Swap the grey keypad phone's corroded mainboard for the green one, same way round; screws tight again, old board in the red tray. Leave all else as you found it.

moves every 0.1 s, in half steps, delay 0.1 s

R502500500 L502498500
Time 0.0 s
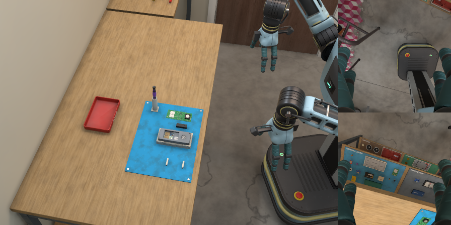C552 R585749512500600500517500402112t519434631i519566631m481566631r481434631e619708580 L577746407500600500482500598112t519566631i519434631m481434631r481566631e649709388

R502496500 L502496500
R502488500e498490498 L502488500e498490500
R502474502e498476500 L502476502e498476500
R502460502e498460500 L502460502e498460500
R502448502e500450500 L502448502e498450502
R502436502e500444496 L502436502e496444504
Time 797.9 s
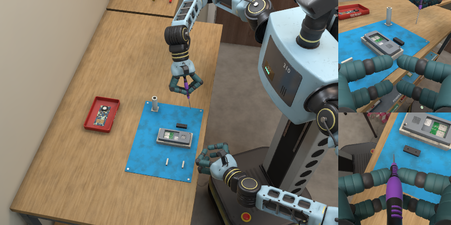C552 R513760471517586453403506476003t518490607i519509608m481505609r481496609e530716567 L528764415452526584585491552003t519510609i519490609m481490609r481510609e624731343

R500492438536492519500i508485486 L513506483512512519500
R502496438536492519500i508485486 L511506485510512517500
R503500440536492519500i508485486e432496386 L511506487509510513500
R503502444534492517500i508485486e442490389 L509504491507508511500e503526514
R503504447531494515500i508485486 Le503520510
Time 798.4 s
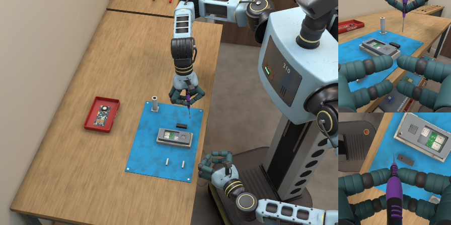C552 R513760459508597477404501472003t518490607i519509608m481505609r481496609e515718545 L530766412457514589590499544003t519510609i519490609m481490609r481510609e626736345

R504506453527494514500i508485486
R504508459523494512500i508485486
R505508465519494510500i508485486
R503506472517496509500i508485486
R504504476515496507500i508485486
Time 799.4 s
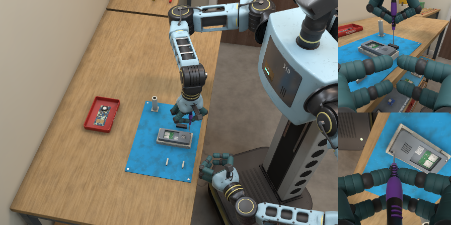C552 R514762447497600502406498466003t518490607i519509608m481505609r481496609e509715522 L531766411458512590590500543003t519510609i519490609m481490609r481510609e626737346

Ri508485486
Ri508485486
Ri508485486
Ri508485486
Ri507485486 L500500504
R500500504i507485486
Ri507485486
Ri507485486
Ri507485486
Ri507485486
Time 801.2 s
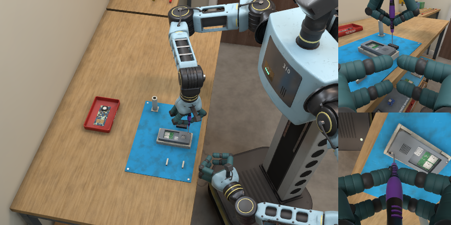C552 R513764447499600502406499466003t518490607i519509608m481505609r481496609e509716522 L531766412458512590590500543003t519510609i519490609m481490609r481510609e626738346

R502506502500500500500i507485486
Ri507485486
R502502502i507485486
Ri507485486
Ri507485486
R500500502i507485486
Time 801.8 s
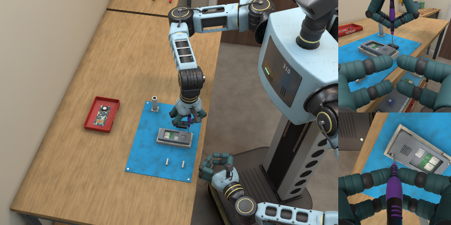C552 R513765446499600502406499466003t518490607i519509608m481505609r481496609e509717522 L531766412458512590590500543003t519510609i519490609m481490609r481510609e626738346

Ri507485486
Ri507485486
Ri507485486
Ri507485486
Ri507485486
Ri507485486
R502500504i507485486
Ri507485486
R504498504i507485486
Ri507485486
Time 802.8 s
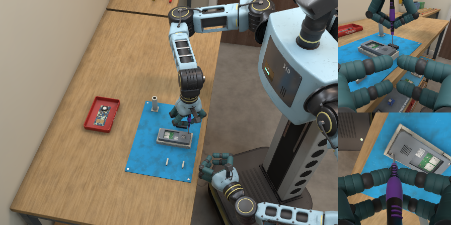C552 R513765447499600502406499466003t518490607i519509608m481505609r481496609e509717522 L531766412458512590590500543003t519510609i519490609m481490609r481510609e626738346

Ri507485486
Rt500510491i507485486
R502500502i507485486
Ri507485486
Rt500510492i507485486
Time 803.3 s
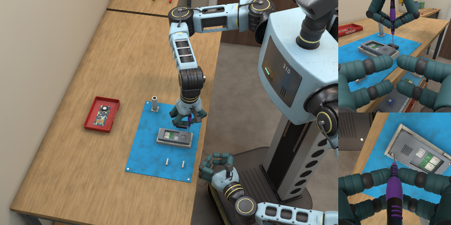C552 R513765447499600502406499466003t518490607i519509608m481505609r481496609e509717522 L531766412458512590590500543003t519510609i519490609m481490609r481510609e626738346

Ri507485486
Ri507485486
Ri507485486
Ri507485486
Ri507485486
Ri507485486
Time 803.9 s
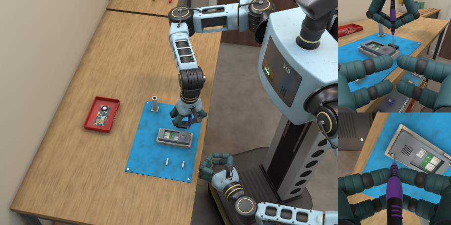C552 R513765447499600502406499466003t518490607i519509608m481505609r481496609e509717522 L531766412458512590590500543003t519510609i519490609m481490609r481510609e626738346

Ri507485486
Ri507485486
Ri507485486
R502498504i507485486
Ri507485486
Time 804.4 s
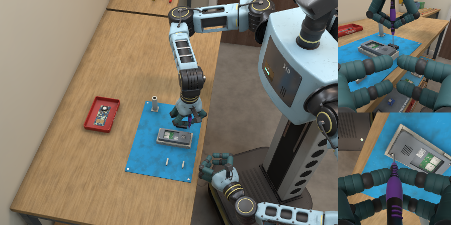C552 R513765447499600502406499466003t518490607i519509608m481505609r481496609e509717522 L531766412458512590590500543003t519510609i519490609m481490609r481510609e626738346

Ri507485486
Ri507485486
R502500502i507485486
Ri507485486
Ri507485486
Ri507485486
Ri507485486
Ri507485486
Ri507485486
Ri507485486
Ri507485486
Ri507485486
R500498504i507485486
Ri507485486
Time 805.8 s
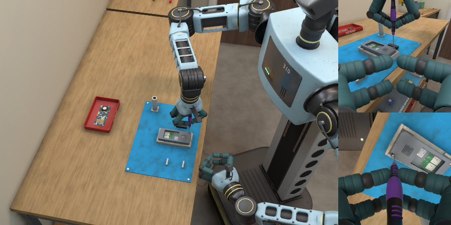C552 R513765447499600502406499466003t518490607i519509608m481505609r481496609e509717522 L531766412458512590590500543003t519510609i519490609m481490609r481510609e626738346

Ri507485486
Ri507485486
Ri507485486
Ri507485486
Ri507485486
Ri507485486
Ri507485486
Ri507485486
Ri507485486
Ri507485486
Ri507485486
R502500504i507485486
Ri507485486
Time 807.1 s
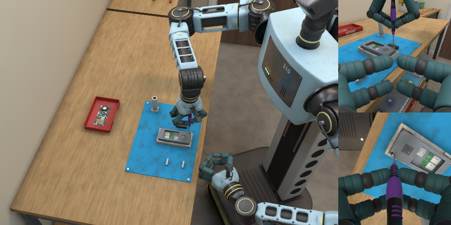C552 R513765447499600502406499466003t518490607i519509608m481505609r481496609e509717522 L531766412458512590590500543003t519510609i519490609m481490609r481510609e626738346

Ri507485486
R500498504i507485486
R500498504i507485486
Ri507485486
Ri507485486
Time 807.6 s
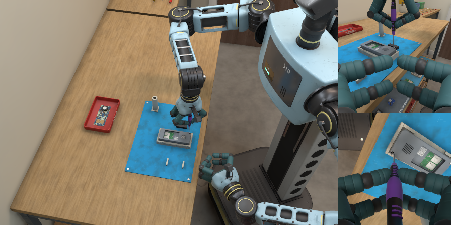C552 R513765447499600502406499466003t518490607i519509608m481505609r481496609e509717523 L531766412458512590590500543003t519510609i519490609m481490609r481510609e626738346

Ri507485486
Ri507485486
Ri507485486
Ri507485486
Ri507485486
Ri507485486
Ri507485486
Ri507485486
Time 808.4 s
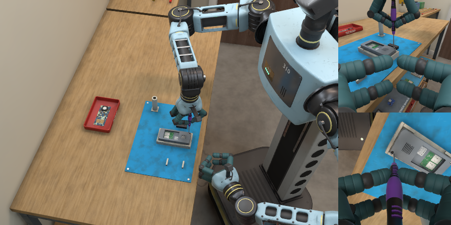C552 R513765448499600502406499466003t518490607i519509608m481505609r481496609e509717523 L531766412458512590590500543003t519510609i519490609m481490609r481510609e626738346

R500498502i507485486
R498496502i507485486
R498492502i507485486
R498490504i507485486
R501490506i507485486
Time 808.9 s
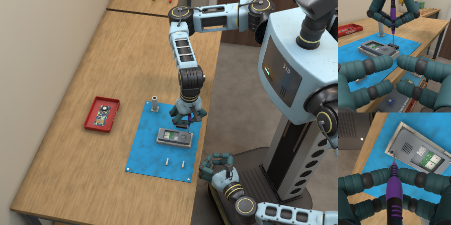C552 R513765448499600502406499466003t518490607i519509608m481505609r481496609e509716523 L531766412458512590590500543003t519510609i519490609m481490609r481510609e626738346

R501492508496500498500i507485486
R501496510492500497500i507485486
R499500512485498493500i507485486
R497504514481496492500i507485486
R495504516473496488500i507485486
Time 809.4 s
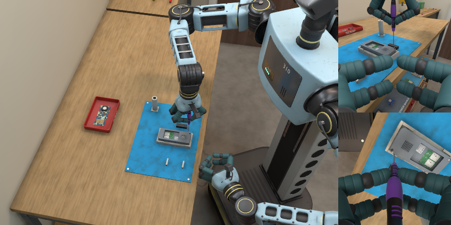C552 R513764449501600497406500465003t518490607i519509608m481505609r481496609e509717528 L531766411458512590590500543003t519510609i519490609m481490609r481510609e626738346

R494508519467494487500i507485486
R492510523460494483500i507485486
R490514525454494482500i507485486
R490516525452494478500t499510493i507485486
R490520525450492478500i507485486
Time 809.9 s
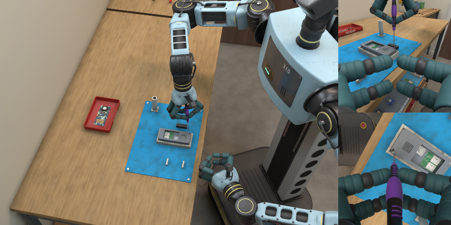C552 R511766452512595473408501461003t518490607i519509608m481505609r481496609e515722544 L531766412458512590590500543003t519510609i519490609m481490609r481510609e626738346

R492520521452492478500i507485486
R492520519454492482500t500510492i507485486
R493518515458494484500i507485486
R493518513465496487500i507485486
R495514510473498488500i507485486
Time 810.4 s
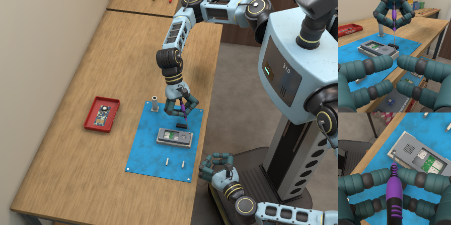C552 R510769455527580446410500456003t518490607i519509608m481505609r481496609e524726557 L531766412458512590590500543003t519510609i519490609m481490609r481510609e626738346

R497512508479498492500i507485486
R500508504485498493500i507485486
R502506500i507485486
Ri507485486
R504502498i507485486
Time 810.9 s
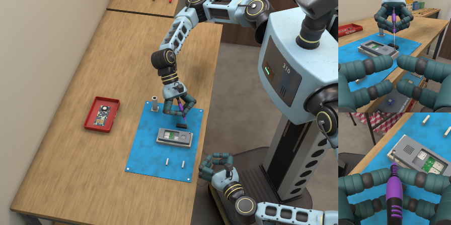C552 R509771456532571437411500455003t518490607i519509608m481505609r481496609e526728559 L531766412458512590590500543003t519510609i519490609m481490609r481510609e626738346

Ri507485486
Ri507485486
Ri507485486
Ri507485486
Ri507485486
Ri507485486
Ri507485486
Ri507485486
Ri507485486
R500500500i507485486
Ri507485486
R502502498i507485486
Ri507485486
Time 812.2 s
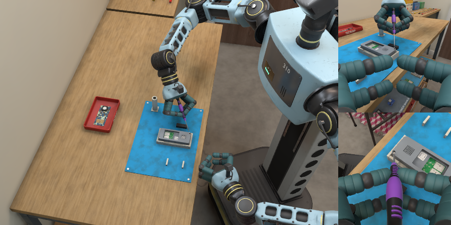C552 R509772455532571437411500455003t518490607i519509608m481505609r481496609e526728558 L531766412458512590590500543003t519510609i519490609m481490609r481510609e626738346

Ri507485486
R502500500i507485486
R502500500i507485486
Ri507485486
R502500500i507485486
Ri507485486
R502500500i507485486
Ri507485486
Ri507485486
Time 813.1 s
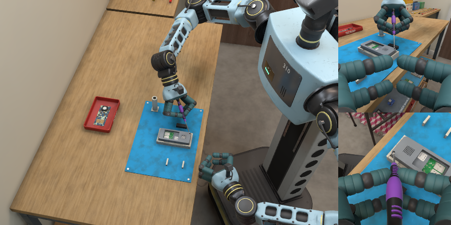C552 R510772455532571437411500455003t518490607i519509608m481505609r481496609e526729558 L531766412458512590590500543003t519510609i519490609m481490609r481510609e626738346

Ri507485486
Ri507485486
Ri507485486
Ri507485486
Ri507485486
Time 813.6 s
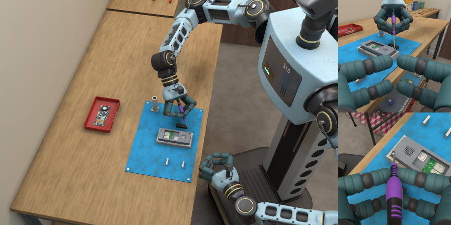C552 R510772455532571437411500455003t518490607i519509608m481505609r481496609e526729558 L531766412458512590590500543003t519510609i519490609m481490609r481510609e626738346

Ri507485486
Ri507485486
R502498502502500502500i507485486
R502496502i507485486
R504494500506500503500i507485486
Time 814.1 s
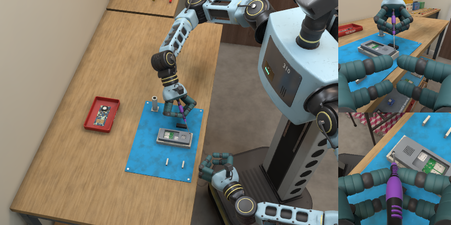C552 R510772455532571437411500455003t518490607i519509608m481505609r481496609e526728558 L531766412458512590590500543003t519510609i519490609m481490609r481510609e626738346

R502494500509500505500i507485486
R504492498513500507500i507485486
R504490496515500507500i507485486
R506490495515500509500i507485486
R504490496515500509500i507485486
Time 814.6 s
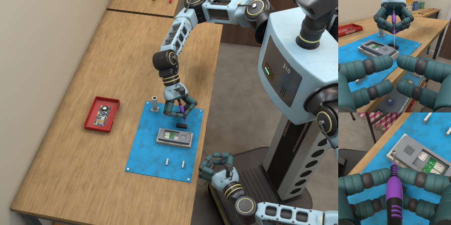C552 R510771454529577442411500455003t518490607i519509608m481505609r481496609e524727556 L531766412458512590590500543003t519510609i519490609m481490609r481510609e626738346

R504492498513500507500i507485486
Ri507485486
Ri507485486
R502498500i507485486
Ri507485486
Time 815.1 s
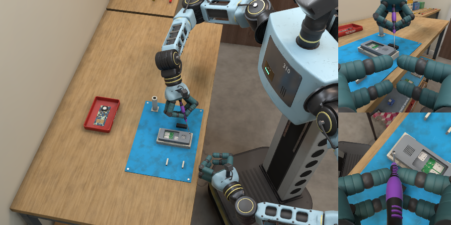C552 R510770454526581448411500455003t518490607i519509608m481505609r481496609e522726555 L531766412458512590590500543003t519510609i519490609m481490609r481510609e626738346

Ri507485486
Ri507485486
Ri507485486
Ri507485486
R500496504i507485486
Ri507485486
R498496502498496498500i507485486
R496500500496490498500i507485486
R492502499494484497500i507485486
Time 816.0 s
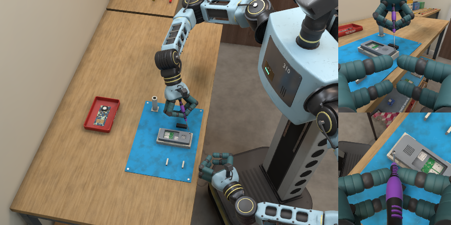C552 R510770454528581448412500453003t518490607i519509608m481505609r481496609e522726554 L531766412458512590590500543003t519510609i519490609m481490609r481510609e626738346

R490504499491478495500i507485486
R488504497489472493500i507485486
R488506495489468491500i507485486
R485506493489468493500i507485486
R487506493489472493500i507485486
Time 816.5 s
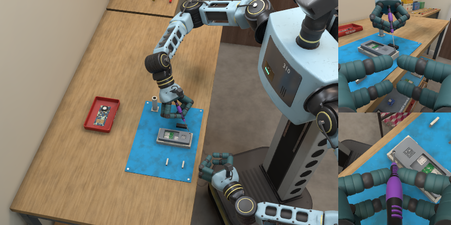C552 R507771453541576449422500437003t518490607i519509608m481505609r481496609e520729549 L531766412458512590590500543003t519510609i519490609m481490609r481510609e626738346

R491504495491478495500i507485486
R496502496494484497500i507485486
Ri507485486
R502500500i507485486
Ri507485486
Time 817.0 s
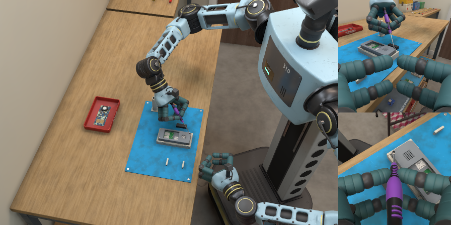C552 R506771452549572451429499429003t518490607i519509608m481505609r481496609e519731545 L531766412458512590590500543003t519510609i519490609m481490609r481510609e626738346

Ri507485486
Ri507485486
Ri507485486
Ri507485486
Ri507485486
Ri507485486
Ri507485486
Ri507485486
Ri507485486
R502500500i507485486
R502502500i507485486
R504502500i507485486
R504502500i507485486
Ri507485486
Ri507485486
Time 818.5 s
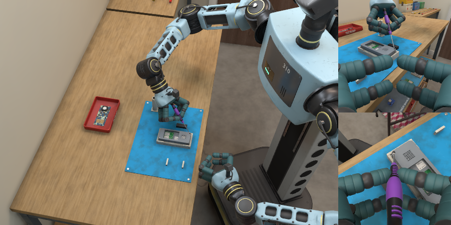C552 R506772452549572451429499429003t518490607i519509608m481505609r481496609e519731545 L531766412458512590590500543003t519510609i519490609m481490609r481510609e626738346

R502500500i507485486
Ri508485486
R502502500i508485486
Ri508485486
Ri508485486
R504500500i508485486
